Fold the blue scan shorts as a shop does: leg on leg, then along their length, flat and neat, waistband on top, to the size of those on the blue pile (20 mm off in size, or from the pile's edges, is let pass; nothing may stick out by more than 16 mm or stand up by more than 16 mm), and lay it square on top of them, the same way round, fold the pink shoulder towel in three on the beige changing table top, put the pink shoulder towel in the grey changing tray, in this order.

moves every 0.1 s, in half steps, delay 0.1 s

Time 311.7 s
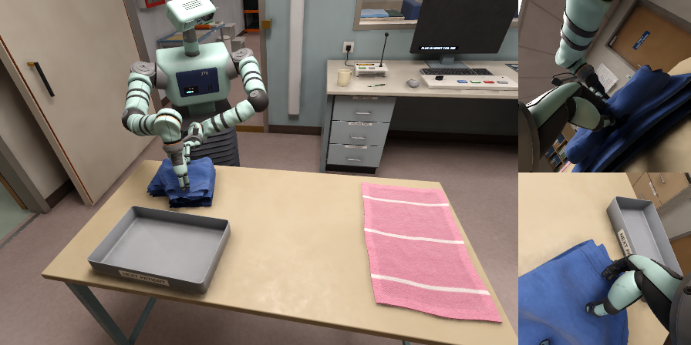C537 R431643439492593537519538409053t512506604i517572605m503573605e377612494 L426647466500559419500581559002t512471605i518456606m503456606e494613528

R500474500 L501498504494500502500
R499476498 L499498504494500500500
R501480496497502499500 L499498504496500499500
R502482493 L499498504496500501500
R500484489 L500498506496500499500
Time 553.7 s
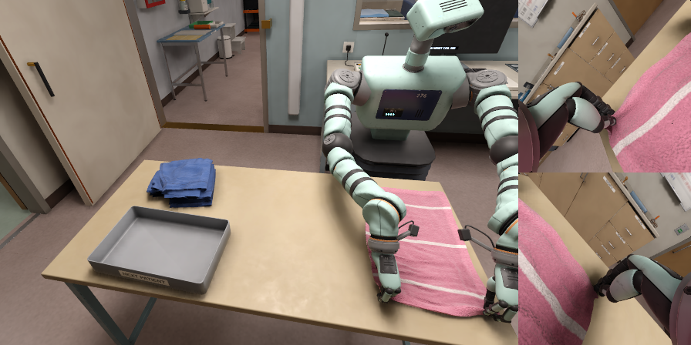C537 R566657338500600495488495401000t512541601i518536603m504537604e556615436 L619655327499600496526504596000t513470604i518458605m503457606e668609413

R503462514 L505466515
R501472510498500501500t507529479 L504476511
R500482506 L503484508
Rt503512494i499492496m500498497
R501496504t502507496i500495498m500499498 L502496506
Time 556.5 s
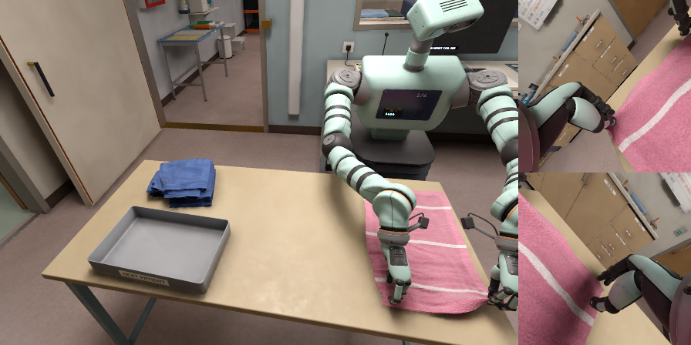C537 R571654339499600496488496401033t511516603i519562609m503562606e556615436 L620649329498600493526507596000t513470604i518458605m503457606e675611411

R501506504t501501501i499499497
R501504504i499498498
Ri499498499
hold
Rt501500500
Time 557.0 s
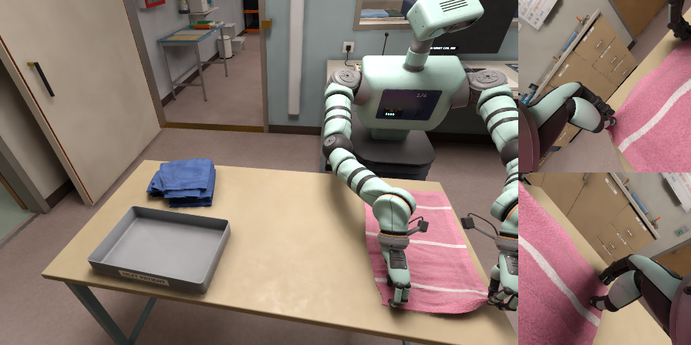C537 R572656339499600496488496401032t512517604i518562605m504562606e557616437 L620649329498600493526507596000t513470604i518458605m503457606e675611411

hold
hold
R500500511
R501504515
R502502512
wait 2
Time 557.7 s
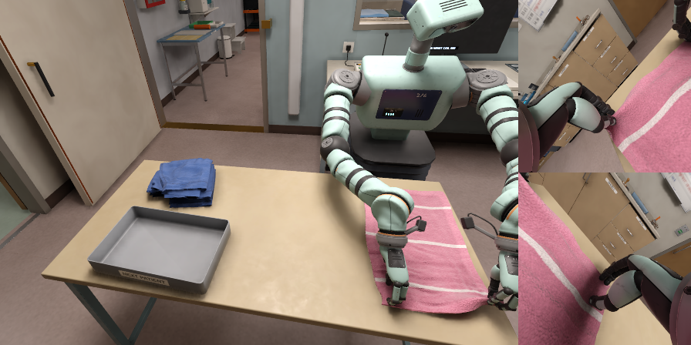C537 R572657341499600496488496401032t513517604i518562605m504562606e555618438 L620649329498600494526507596000t513470604i518458605m503457606e675611411

hold
R501498504
R501500504
R501504504
R499506504
R499506504
Rm500500499
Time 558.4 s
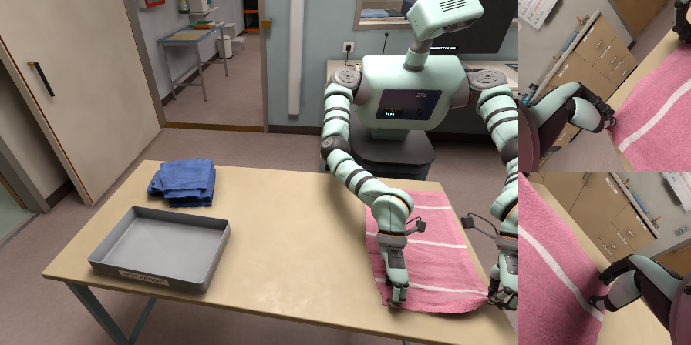C537 R572658341499600496488496401032t513517604i518562605m504562606e555619438 L620649329498600493526507596000t513470604i518458605m503457606e675611412

hold
Rt500499501
Rm500499500
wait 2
Rt500505500i500495500m500496500
R499504504
Rt500505500i500495500m500496501
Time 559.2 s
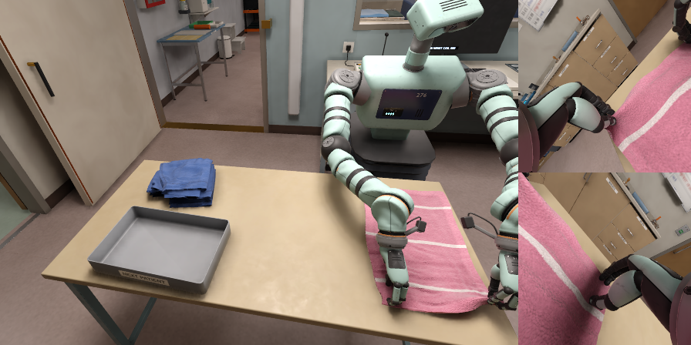C537 R572658341499600497488496401030t512518605i518561605m504560605e556618437 L620649329498600493526507596000t513470604i518458605m503457606e675611412

R499502503t501506500i500494500m500496501
Rm500495500
R499504503t501505500i500494500m500494500
Rt500506500i500494500m500494500
Ri500494500m500495500
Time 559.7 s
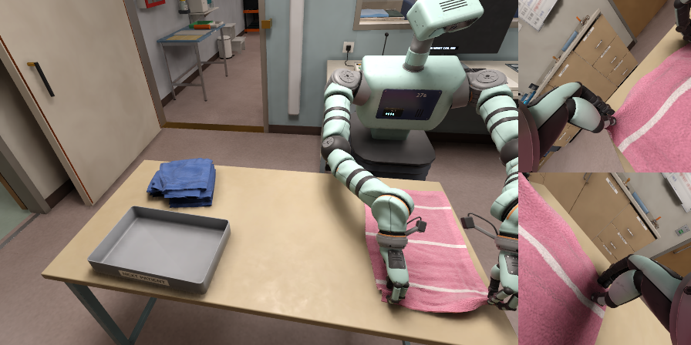C537 R572658341499600496488496401017t513524605i518553606m504553605e556618437 L620649329498600493526507596000t513470604i518458605m503457606e675611412

Rt500506500i500494500m500494500
Rt500506500i500493500m500494500
Rt500507500i500493500m500495500
R499504504t500508499i500492498m500494499
R499504504t501504499m500493499
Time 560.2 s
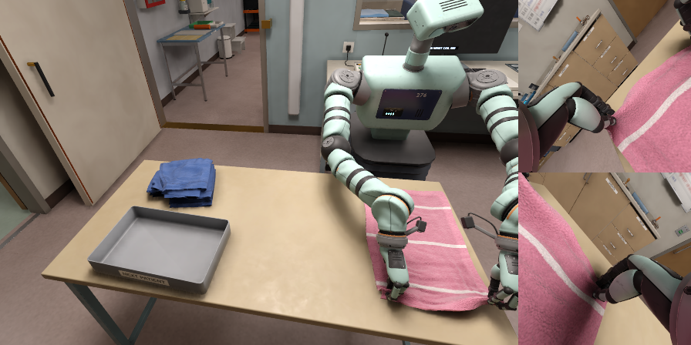C537 R572658341499600496488496401004t512529606i518545606m504546606e556618437 L620649329498600493526507596000t513470604i518458605m503457606e675611412

Ri500496499m500495499
Rt502522492i498487495m500493496
Rt505538481i497478488m501488492
R498502505t508548469i497471481m501484489
R498502505i498471481m502484490
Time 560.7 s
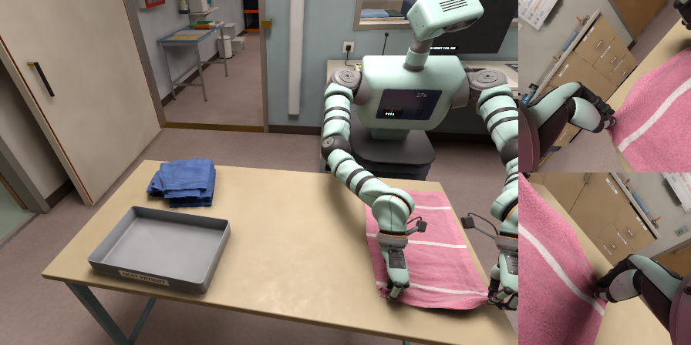C537 R572658341499600496488496401001t512530606i517543606m503544606e556618437 L620649329498600493526507596000t513470604i518458605m503457606e675611412

R499504504
hold
R499504503
R499506503
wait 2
R498484505499502498500
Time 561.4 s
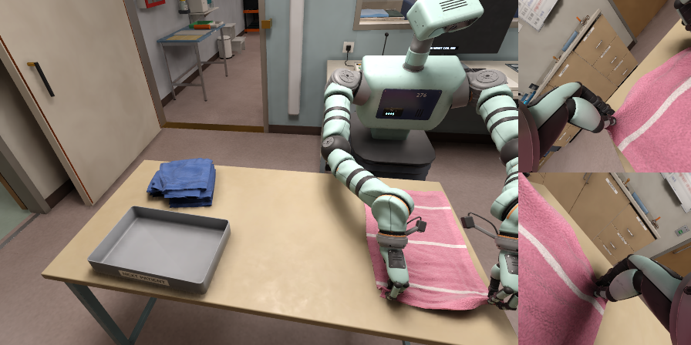C537 R572658341499600496488496401000t512531605i518543606m503545606e556618438 L620649329498600493526507596000t513470604i518458605m503457606e675611412

R494470506497502499500
R493462509496500499500
R493460511496500499500
R496474508
R499490504
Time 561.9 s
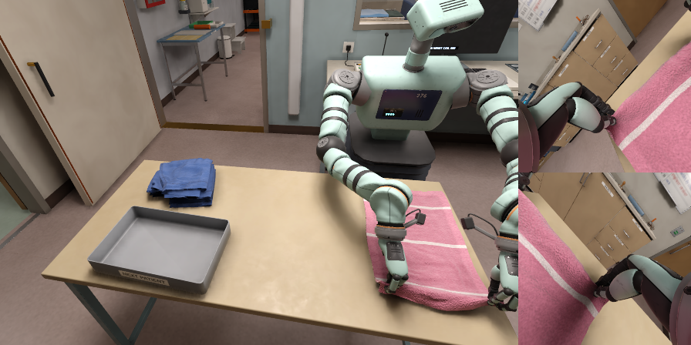C537 R570651342500600494487494401000t512531605i518543606m503545606e552618439 L620649329499600494526507596000t513470604i518458605m503457606e675611411

hold
hold
hold
hold
R501496504
hold
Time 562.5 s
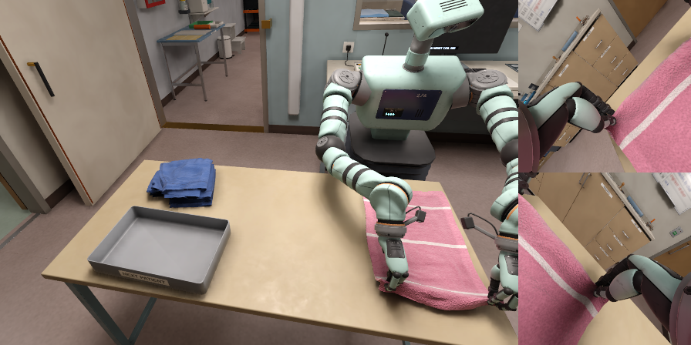C537 R570650342500600494487494401000t512531605i518543606m503545606e552618439 L620649329498600493526507596000t513470604i518458605m503457606e675611411

R501494504 L502494506
R500492506 L503492508
R501488510498500501500 L501486510
R501482516 L503478514
R501476521498500501500 L505472520498500501500
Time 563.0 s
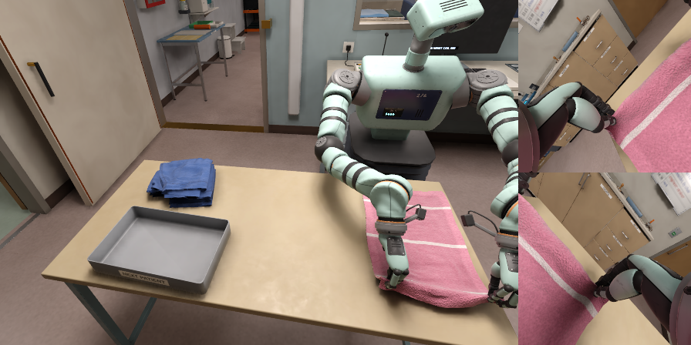C537 R571649343500600493487493401000t512531605i518543606m503545606e551619439 L620648330498600493526507596000t513470604i518458605m503457606e676611411

R502472525496500501500 L507468525496500501500
R504470530 L506464530
R505472534498500501500 L505464534498500501500i495531479
R506476536496500501500 L508468535496500501500
R507478538496500501500 L507472540496500501500
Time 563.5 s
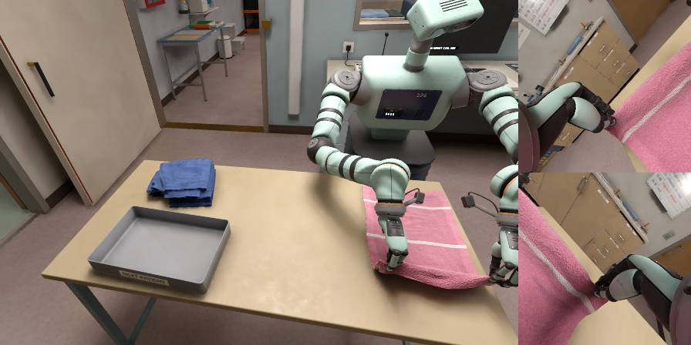C537 R571642350499599490487490401000t512531605i518543606m503545606e545621442 L621639337498600490526510596000t513470604i518458605m503457606e684613411

R507480540496500501500 L509476544496500501500
R508482542496500501500 L509478545496500501500
R508484542496500499500 L510480547496500501500
R508488542496500499500 L511482549494500502500
R508490542494500502500e482512517 L509488552494500502500
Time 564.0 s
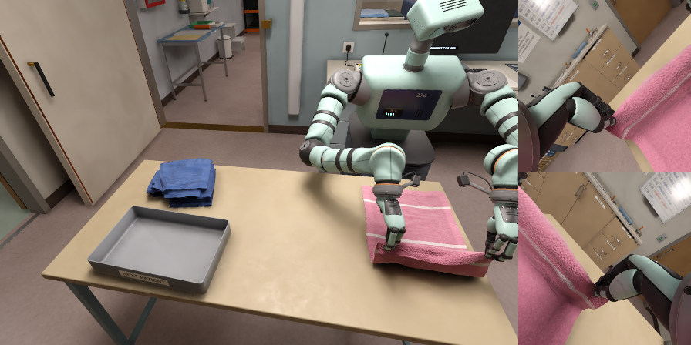C537 R573638360498599485487485402000t512531605i518543606m503545606e540626447 L624633349496599486526515595000t513470604i518458605m503457606e693616412

R508494542494500502500 L511494549496500501500
R510500541496498501500 L508498548496500501500e523510507
R509502539496500499500 L509504550496500501500
R507506540496500499500 L509508550496500501500
R507510540496500501500 L510512547496500501500
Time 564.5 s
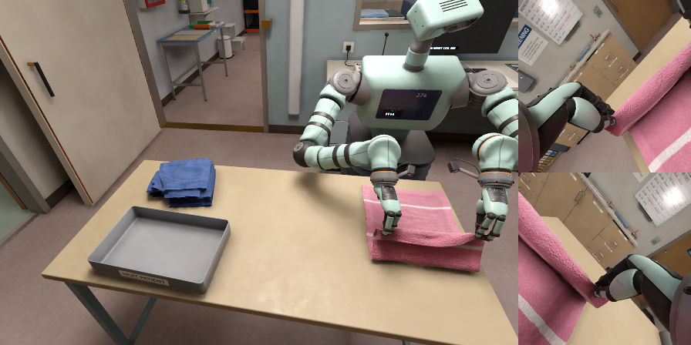C537 R575638371497598480487479403000t512532605i518543606m503545606e535631453 L626634362494598480525520595000t513470604i518458605m503457606e701620414

R507512538494500502500 L510514547496500501500
R509512537494500500500 L509516545494500500500
R508512535496500499500 L509518544494500500500
R506516536496500501500 L508520542496498501500
R505518534496500501500 L507522540496500501500
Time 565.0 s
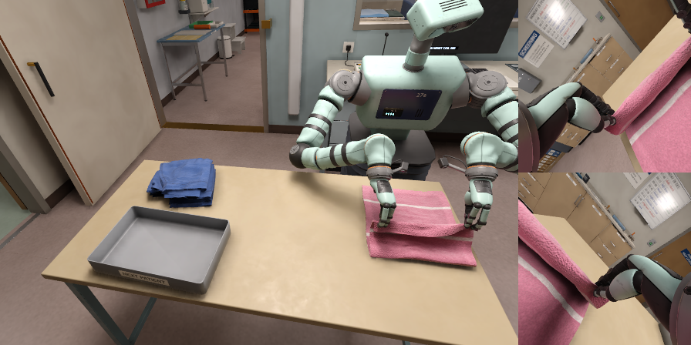C537 R577642381497597475488474404000t512532605i518543606m503545606e533638460 L629639374493597475525526593000t513470604i518458605m503457606e706627419

R506518530496500501500 L506524536496500501500
R507516525496500501500 L506522530
R505514521 L504516524498500501500
R503510516 L502512518
R501504510498500501500 L502508512
